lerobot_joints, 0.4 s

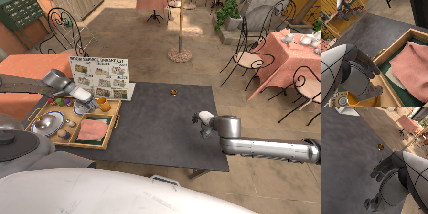R joints 48 55 -92 129 8 -58 77, 479 -108 951, 0 0 -100, 85 52 0, 51, tips 13 17 134, 26 84 135, 7 85 135, -11 43 72. L joints 47 85 -100 70 -21 60 45, 447 551 941, 0 0 -100, 0 100 0, 24, tips 15 -31 134, 25 -71 135, 7 -71 135, -11 -43 72. Torso joints 886. Base. Head 14 54. Camera 126 19 1574, 56 14 -81, 25 -97 0
{"right_j1.pos": 48.1, "right_j2.pos": 55.1, "right_j3.pos": -91.6, "right_j4.pos": 128.8, "right_j5.pos": 8.3, "right_j6.pos": -58.3, "right_j7.pos": 76.8, "right_grip.pos": 49, "right_thumb_x.pos": 13.1, "right_thumb_y.pos": 17.1, "right_thumb_z.pos": 133.7, "right_index_x.pos": 25.6, "right_index_y.pos": 84.2, "right_index_z.pos": 135.1, "right_middle_x.pos": 6.8, "right_middle_y.pos": 84.8, "right_middle_z.pos": 135.3, "right_ring_x.pos": -10.8, "right_ring_y.pos": 43.2, "right_ring_z.pos": 71.6, "left_j1.pos": 47.1, "left_j2.pos": 84.8, "left_j3.pos": -100.1, "left_j4.pos": 70.3, "left_j5.pos": -20.5, "left_j6.pos": 60.2, "left_j7.pos": 44.6, "left_grip.pos": 23, "left_thumb_x.pos": 15.3, "left_thumb_y.pos": -30.7, "left_thumb_z.pos": 134.2, "left_index_x.pos": 25.4, "left_index_y.pos": -70.7, "left_index_z.pos": 135.4, "left_middle_x.pos": 6.9, "left_middle_y.pos": -70.6, "left_middle_z.pos": 135.3, "left_ring_x.pos": -10.6, "left_ring_y.pos": -43.2, "left_ring_z.pos": 71.7, "t1.pos": 885.6, "forward.pos": 0.0, "left.pos": 0.0, "turn_left.pos": 0.0, "pan.pos": 14.4, "tilt.pos": 54.4}

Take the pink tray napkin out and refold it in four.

{"right_j1.pos": 48.1, "right_j2.pos": 55.1, "right_j3.pos": -91.6, "right_j4.pos": 128.8, "right_j5.pos": 8.2, "right_j6.pos": -58.3, "right_j7.pos": 76.8, "right_grip.pos": 49, "right_thumb_x.pos": 13.4, "right_thumb_y.pos": 17.0, "right_thumb_z.pos": 133.8, "right_index_x.pos": 25.6, "right_index_y.pos": 84.3, "right_index_z.pos": 135.1, "right_middle_x.pos": 6.7, "right_middle_y.pos": 84.0, "right_middle_z.pos": 135.2, "right_ring_x.pos": -10.8, "right_ring_y.pos": 43.6, "right_ring_z.pos": 71.2, "left_j1.pos": 48.1, "left_j2.pos": 84.2, "left_j3.pos": -99.8, "left_j4.pos": 72.6, "left_j5.pos": -21.9, "left_j6.pos": 58.0, "left_j7.pos": 46.6, "left_grip.pos": 23, "left_thumb_x.pos": 15.1, "left_thumb_y.pos": -30.8, "left_thumb_z.pos": 134.2, "left_index_x.pos": 25.2, "left_index_y.pos": -71.2, "left_index_z.pos": 135.9, "left_middle_x.pos": 6.9, "left_middle_y.pos": -70.4, "left_middle_z.pos": 135.2, "left_ring_x.pos": -10.6, "left_ring_y.pos": -43.2, "left_ring_z.pos": 71.8, "t1.pos": 885.6, "forward.pos": -4.4, "left.pos": 14.2, "turn_left.pos": 0.4, "pan.pos": 14.3, "tilt.pos": 54.4}
